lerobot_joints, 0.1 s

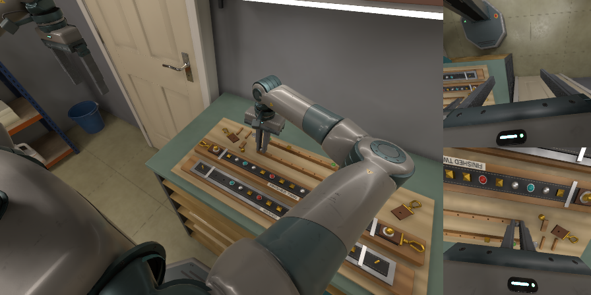R joints 79 25 -84 91 -100 91 -111, 639 -95 42, 0 0 -100, 7 100 0, 13. L joints 119 73 -84 124 -63 112 -123, 402 398 333, 0 0 -100, 0 100 0, 128. Torso joints 712. Base. Camera 118 -285 666, 54 39 -74, 51 -86 -8
{"right_j1.pos": 78.6, "right_j2.pos": 24.8, "right_j3.pos": -84.0, "right_j4.pos": 90.8, "right_j5.pos": -100.4, "right_j6.pos": 91.0, "right_j7.pos": -110.7, "right_grip.pos": 10, "left_j1.pos": 118.5, "left_j2.pos": 72.9, "left_j3.pos": -84.0, "left_j4.pos": 124.3, "left_j5.pos": -62.8, "left_j6.pos": 111.7, "left_j7.pos": -122.9, "left_grip.pos": 100, "t1.pos": 712.1, "forward.pos": 0.0, "left.pos": 0.0, "turn_left.pos": 0.0}

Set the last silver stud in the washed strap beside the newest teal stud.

{"right_j1.pos": 80.4, "right_j2.pos": 25.1, "right_j3.pos": -83.1, "right_j4.pos": 92.7, "right_j5.pos": -98.6, "right_j6.pos": 92.9, "right_j7.pos": -109.2, "right_grip.pos": 0, "left_j1.pos": 118.5, "left_j2.pos": 73.0, "left_j3.pos": -84.0, "left_j4.pos": 124.4, "left_j5.pos": -62.8, "left_j6.pos": 111.7, "left_j7.pos": -122.9, "left_grip.pos": 100, "t1.pos": 712.1, "forward.pos": 0.0, "left.pos": 0.0, "turn_left.pos": 0.0}
